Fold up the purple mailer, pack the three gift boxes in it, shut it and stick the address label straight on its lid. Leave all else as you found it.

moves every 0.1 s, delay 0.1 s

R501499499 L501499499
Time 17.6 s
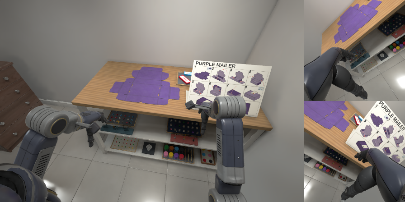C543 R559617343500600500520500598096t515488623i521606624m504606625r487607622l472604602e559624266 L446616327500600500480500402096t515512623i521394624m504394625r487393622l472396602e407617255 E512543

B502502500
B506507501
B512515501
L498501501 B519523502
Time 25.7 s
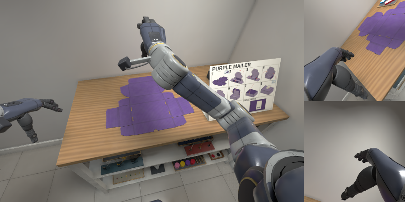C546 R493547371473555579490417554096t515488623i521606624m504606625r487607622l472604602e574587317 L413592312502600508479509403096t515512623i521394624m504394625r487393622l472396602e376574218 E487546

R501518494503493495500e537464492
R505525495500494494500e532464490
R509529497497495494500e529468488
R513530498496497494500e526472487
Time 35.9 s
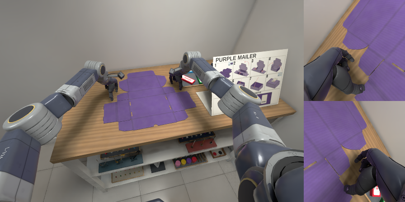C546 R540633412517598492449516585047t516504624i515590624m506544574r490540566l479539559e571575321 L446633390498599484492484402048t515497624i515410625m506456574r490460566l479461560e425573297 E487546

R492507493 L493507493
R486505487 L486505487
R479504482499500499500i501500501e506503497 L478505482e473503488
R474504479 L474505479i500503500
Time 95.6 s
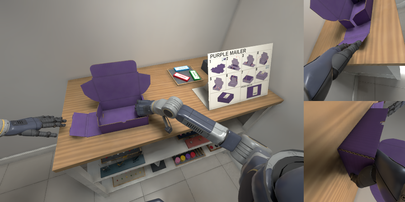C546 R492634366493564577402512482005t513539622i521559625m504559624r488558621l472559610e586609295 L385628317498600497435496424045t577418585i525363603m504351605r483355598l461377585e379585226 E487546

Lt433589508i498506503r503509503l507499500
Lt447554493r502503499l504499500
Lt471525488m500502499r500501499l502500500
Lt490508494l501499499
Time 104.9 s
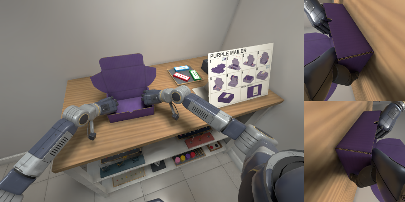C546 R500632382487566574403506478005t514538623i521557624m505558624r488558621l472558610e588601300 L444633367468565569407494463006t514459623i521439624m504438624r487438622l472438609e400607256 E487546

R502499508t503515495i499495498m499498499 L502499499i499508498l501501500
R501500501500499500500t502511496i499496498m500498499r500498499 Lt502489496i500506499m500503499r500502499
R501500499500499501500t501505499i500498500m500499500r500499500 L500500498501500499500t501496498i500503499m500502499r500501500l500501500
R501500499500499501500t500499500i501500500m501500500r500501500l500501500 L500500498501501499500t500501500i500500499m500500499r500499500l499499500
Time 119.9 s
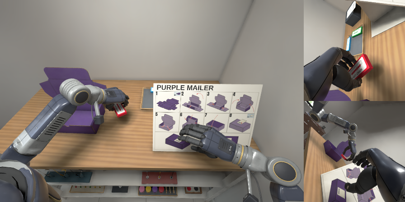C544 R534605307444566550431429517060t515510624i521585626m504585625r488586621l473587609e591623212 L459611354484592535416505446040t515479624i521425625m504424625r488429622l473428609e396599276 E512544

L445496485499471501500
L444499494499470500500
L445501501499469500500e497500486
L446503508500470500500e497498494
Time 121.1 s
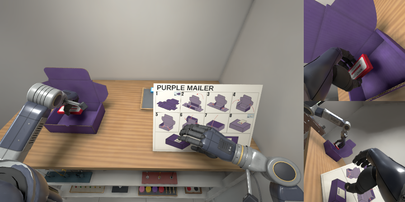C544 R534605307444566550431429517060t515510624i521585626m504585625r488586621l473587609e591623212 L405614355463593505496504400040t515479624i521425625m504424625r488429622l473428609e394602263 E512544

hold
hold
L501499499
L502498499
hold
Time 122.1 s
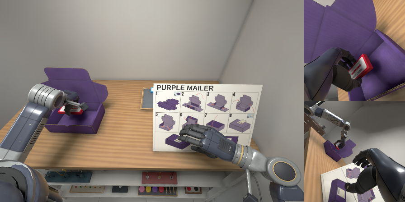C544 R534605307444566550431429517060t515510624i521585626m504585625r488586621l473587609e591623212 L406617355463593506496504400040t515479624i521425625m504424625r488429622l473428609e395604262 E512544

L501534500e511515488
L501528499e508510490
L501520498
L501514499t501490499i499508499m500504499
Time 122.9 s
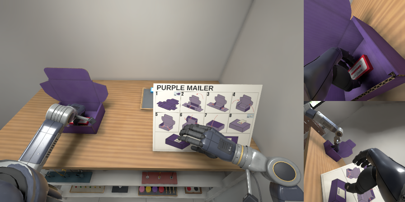C544 R534605307444566550431429517060t515510624i521585626m504585625r488586621l473587609e591623212 L406636356463593506496505400041t513480624i520425625m505424625r488429622l473428609e402613255 E512544

Lt500502500i500496500m500496500r500496500l500496500
Lt500503500i500495500m500495500r500495500l500495500
Lt501507500i500492500r500490500l501493500
L500501499t502508500i500493500l500493500
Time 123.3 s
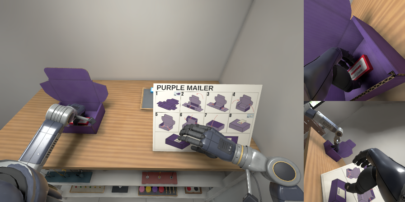C544 R534605307444566550431429517060t515510624i521585626m504585625r488586621l473587609e591623212 L406636356463593506496505400046t513482624i521422625m505420625r488425622l472424609e402613255 E512544

Lt503508500i500494500r500495500l500494500
Lt504507500
Li500501500l500498500
Lt504505501i500503500
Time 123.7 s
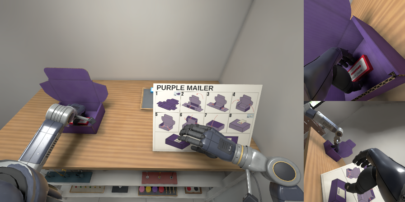C544 R534605307444566550431429517060t515510624i521585626m504585625r488586621l473587609e591623212 L406636356463593506496505400056t513488624i521415625m505418625r488418622l473416609e401613255 E512544

hold
Lt504504501
hold
L500500498t504505500i500499500m499499500r500499500l500499500
L500493498t505505500
L500484499
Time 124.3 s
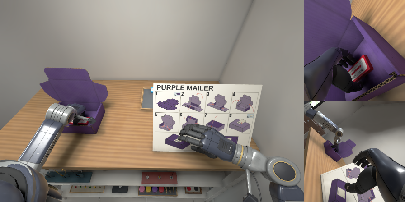C544 R534605307444566550431429517060t515510624i521585626m504585625r488586621l473587609e591623212 L406636356463593506496504400057t515490625i521418625m504418625r488418622l472415609e401612256 E512544

L501472500t499499500
L501464499t497497500
L501459499t497496500e484479516
L503457497500502500500t498498500i500501500e484476515
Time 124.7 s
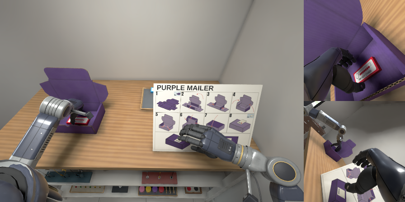C544 R534605307444566550431429517060t515510624i521585626m504585625r488586621l473587609e591623212 L406626355463593506496504400060t517492625i521417625m504417625r488417622l472414609e398608259 E512544

L520466489500510500500t499499500i501500500e490485506
L538478480500518500500i501500500e496495497
L548488480500524500500i500499500e499500495
L553495485500528500500m500499500r500499500l500499500
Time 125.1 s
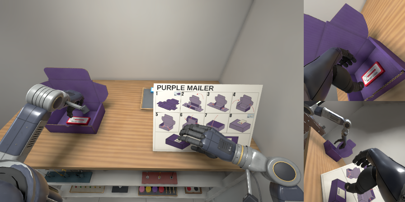C544 R534605307444566550431429517060t515510624i521585626m504585625r488586621l473587609e591623212 L415611351464593511482505402058t515490624i521417625m504417625r488417622l472414609e393602262 E512544

L554499492500530500500
L553501499499530500500t500501500i500499500r500498500
L552502505499530500500
L553502509500530499500m500499500e502493526
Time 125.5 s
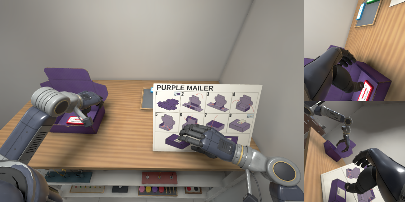C544 R534605307444566550431429517060t515510624i521585626m504585625r488586621l473587609e591623212 L438610349471592525442504419059t515490624i521416625m504416625r488416622l472413609e394602264 E512544

L553502514500529499500e505490533
L553502519500529499500i500499500l500499500e510489539
L554503523500528499500e515489543
L553504526501527499500
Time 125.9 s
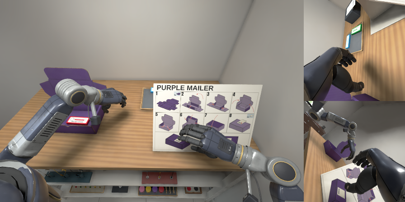C544 R534605307444566550431429517060t515510624i521585626m504585625r488586621l473587609e591623212 L461611355485593534412503452060t515491624i521416625m504416625r488415622l472413609e396598279 E512544

L553505529501525499500
L552505531501522499500t500501500i500499500m500499500r500499500l500499500
L552506532501519500500
L551507532501517500500t500502500m501498500r500498500
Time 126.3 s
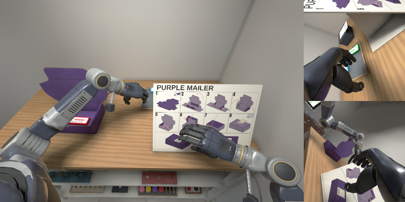C544 R534605307444566550431429517060t515510624i521585626m504585625r488586621l473587609e591623212 L485613368499593537401504488061t515491624i521415625m503415625r488415622l472412609e408593298 E512544

L551508532500515499500e546485536
L551509532500512499500t500501500m500499500e550484532
L548511529501509500500
L543513524501507500500i500499500
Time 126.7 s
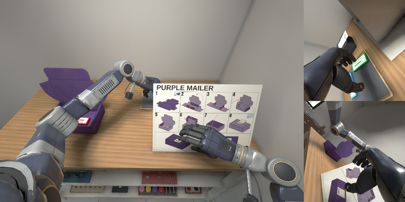C544 R534605306444566550431429517060t515510624i521585626m504585625r488586621l473587609e591623212 L508617382508593536401504511063t515492625i521414625m504414625r488413622l472411609e427586314 E512544

L535514519501505500500
L526515514501503500500
L514510507
L503503502
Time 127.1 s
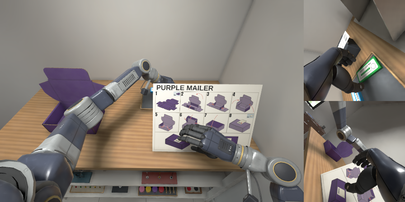C544 R534605306444566550431429517060t515510624i521585626m504585625r488586621l473587609e591623211 L524623391511593535402504519064t515493625i521414625m504414625r488413622l472411609e446583320 E512544

hold
hold
hold
hold
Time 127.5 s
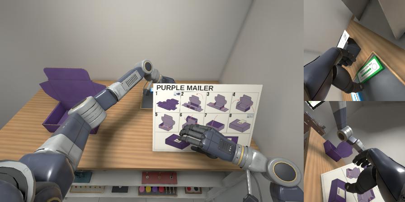C544 R534605306444566550431429517060t515510624i521585626m504585625r488586621l473587609e591623211 L525623391511593536402504519064t515493625i521414625m504414625r488413622l472411609e448583321 E512544

hold
L498499499
hold
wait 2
L499508499500500496500
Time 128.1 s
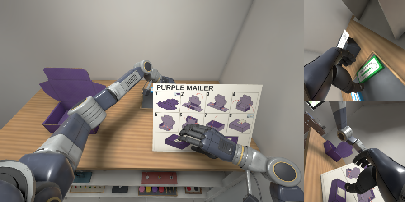C544 R534605306444566550431429517060t515510624i521585626m504585625r488586621l473587609e591623211 L524623392511593536402504519064t515493625i521414625m504414625r488413622l472411609e448583321 E512544

L498516500499500493500
L497519500498500492500
L498517499499500492500
L498516498499500495500
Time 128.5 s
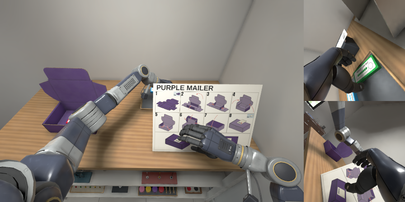C544 R534605306444566550431429517060t515510624i521585626m504585625r488586621l473587609e591623211 L524629392518592534403512519064t515493625i521414625m504414625r488413622l472411609e447588319 E512544

L499513499500500498500
L500508499
L499505499t500496500i500504500m500504500r500504500l500503500
L497505499499500499500t501496500i500502500m500501500l500504500
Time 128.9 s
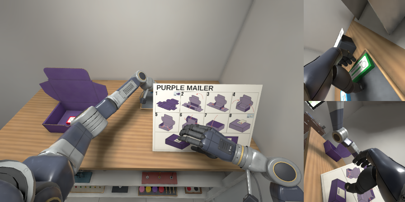C544 R534605306444566550431429517060t515510624i521585626m504585625r488586621l473587609e591623212 L524634392523591534403517519064t514493624i521414625m504414625r488413622l472411609e448591317 E512544

L496504500499500498500t502491500i500505500m500502500r500506500l500506500
L495504501499500497500t502485499i500507500m500504500r500505500l500505500
L495504501t503482498i500510499m500506499l500503500
L498505499500501503500t502484498i500508499m500506499r500504500l500503500e500496502
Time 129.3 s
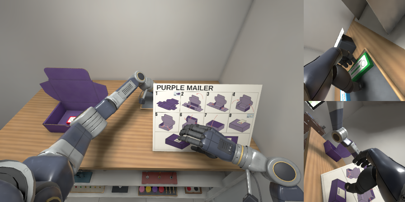C544 R534605307444566550431429517060t515510624i521585626m504585625r488586621l473587609e591623212 L523634392524591534404519518054t514487624i521419625m504417625r488419622l472418610e447592317 E512544

L501505498501501508500t502489499i500507500m500506500r500501500l501500500e502491504
L503504498502500511500t502507502i500498501m500500501
L503504498502500510500t502505501m500502501r500502500l500502500
L502504498501500506500t502498500i500502499m501500500r500506500l500506500
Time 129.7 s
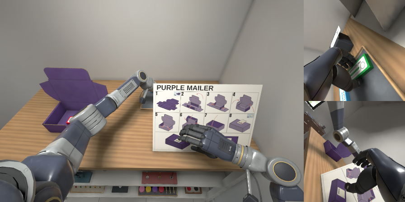C544 R534605307444566550431429517060t515510624i521585626m504585625r488586621l473587609e591623212 L522635392516592535402509519041t513479624i521423626m504423625r488422622l473419609e448589318 E512544

L499503499t502490498i500506499m500503499
Lt503484497i500509499m500503499
Lt502484497m500504499
Li500511499m500506499l500501500
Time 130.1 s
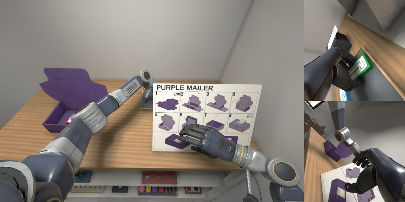C544 R534605307444566550431429517060t515510624i521585626m504585625r488586621l473587609e591623212 L523636392511593536402504519041t514478624i521422625m504422625r488427622l473425609e449588319 E512544

Lm500507499r500501500
Ll500501500
Ll500501500
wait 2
L498497499
L498490499
L499482499
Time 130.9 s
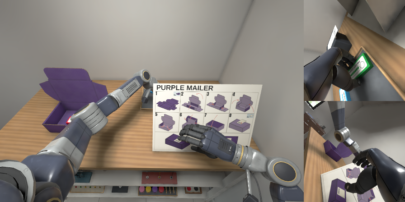C544 R534605307444566550432429517060t515510624i521585626m504585625r488586621l473587609e591623212 L523635392511593536402504519040t514478624i521423625m504423625r488428622l473426609e448588319 E512544

L498477498
L489477491500498500500t500485497i500510498r500501500l500501500
L476479483500496500500
L464483476500493500500e453508486
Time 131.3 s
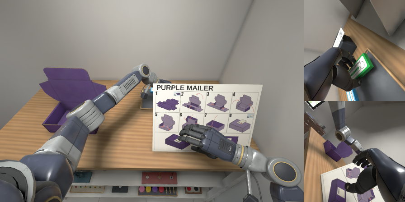C544 R534605306444566550432429517060t515510624i521585626m504585625r488586621l473587609e591623211 L521627391510593536402504518040t514478624i521424625m504423625r488428622l473426609e444586319 E512544

L457486470500491500500e447510479
L453487466499488500500e447512472
L451487464499485500500e451512468
L451487464499483500500e455511464
